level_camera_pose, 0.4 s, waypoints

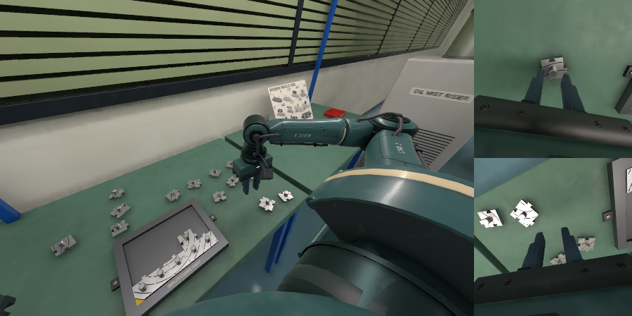R 45 384 358, 0 100 1, -86 0 -51, 28. L -427 441 31, 1 100 0, 86 -1 51, 28. Base. Camera 496, 0 59 81, 100 0 0
R511596340500600501414500449028 L393610258501600500586499551028 B500500500

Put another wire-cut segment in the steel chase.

R511596339 L393615258501600500586499551029
